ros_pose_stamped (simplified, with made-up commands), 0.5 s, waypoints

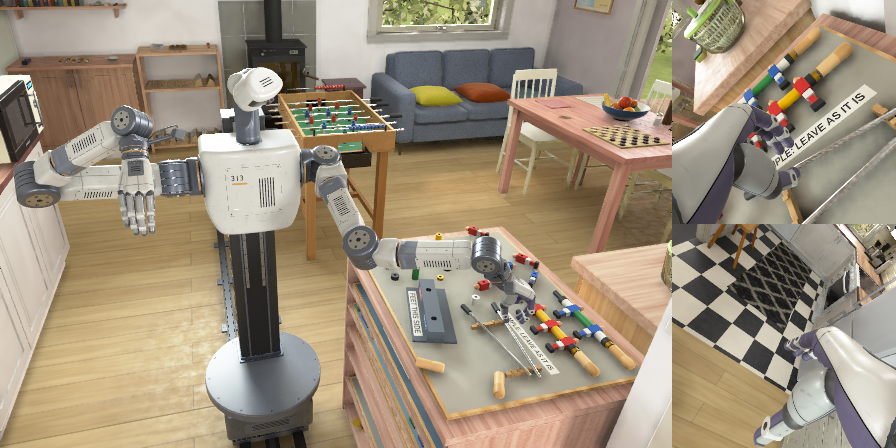R 360 -269 355, 0 0 -100, 100 0 0, 96, tips 15 -12 123, 21 106 124, 4 106 125, -13 107 122, -28 104 102. L 606 610 74, 0 0 -100, -12 -99 0, 24, tips 15 -28 124, 23 -67 125, 6 -66 125, -10 -40 66, -21 -39 60. Base. Camera 1472 -126 932, -84 24 -49, 26 97 2
right_pose: {position: {x: 0.3597, y: -0.2693, z: 0.3553}, orientation: {x: -0.707, y: -0.707, z: 0.000, w: 0.000}}
right_gripper: {position: 0.0960}
right_thumb: {thumb_x: 0.0149, thumb_y: -0.0120, thumb_z: 0.1231}
right_index: {index_x: 0.0211, index_y: 0.1057, index_z: 0.1242}
right_middle: {middle_x: 0.0039, middle_y: 0.1063, middle_z: 0.1253}
right_ring: {ring_x: -0.0125, ring_y: 0.1067, ring_z: 0.1216}
right_little: {little_x: -0.0282, little_y: 0.1044, little_z: 0.1022}
left_pose: {position: {x: 0.6064, y: 0.6099, z: 0.0738}, orientation: {x: 0.998, y: -0.061, z: 0.000, w: 0.001}}
left_gripper: {position: 0.0235}
left_thumb: {thumb_x: 0.0149, thumb_y: -0.0278, thumb_z: 0.1244}
left_index: {index_x: 0.0233, index_y: -0.0666, index_z: 0.1252}
left_middle: {middle_x: 0.0060, middle_y: -0.0660, middle_z: 0.1253}
left_ring: {ring_x: -0.0100, ring_y: -0.0401, ring_z: 0.0664}
left_little: {little_x: -0.0214, little_y: -0.0389, little_z: 0.0599}
base: {forward: 0.0000, left: 0.0000, turn_left: 0.000}

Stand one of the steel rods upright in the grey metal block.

right_pose: {position: {x: 0.3596, y: -0.2695, z: 0.3553}, orientation: {x: -0.707, y: -0.707, z: 0.000, w: 0.000}}
left_pose: {position: {x: 0.6043, y: 0.6096, z: 0.0233}, orientation: {x: 0.998, y: -0.066, z: 0.000, w: 0.002}}
left_gripper: {position: 0.0243}
left_thumb: {thumb_x: 0.0153, thumb_y: -0.0269, thumb_z: 0.1246}
left_index: {index_x: 0.0237, index_y: -0.0662, index_z: 0.1261}
left_middle: {middle_x: 0.0060, middle_y: -0.0667, middle_z: 0.1258}
left_little: {little_x: -0.0212, little_y: -0.0389, little_z: 0.0600}
